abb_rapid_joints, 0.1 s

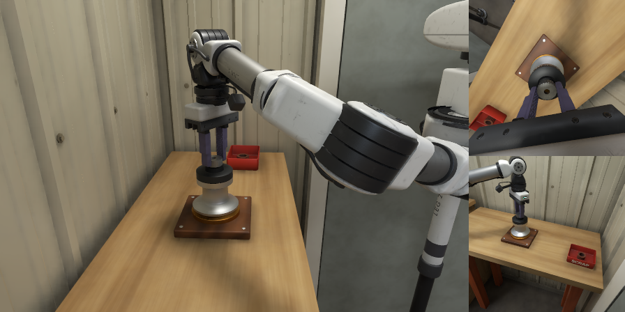R joints -41 107 72 99 69 104 160, 703 -94 1003, 0 -1 -100, 68 73 0, 35. Torso joints 525. Camera 679 551 1249, -3 -93 -35, -100 3 -1
MoveAbsJ [-41.4,107.3,71.6,99.0,69.3,104.2,159.7], vmax, fine, tool0;
g_MoveTo 34.8;
Set_torso [525.5];

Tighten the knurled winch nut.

MoveAbsJ [-41.4,107.7,72.1,99.1,69.0,103.7,155.9], vmax, fine, tool0;
g_MoveTo 50.2;
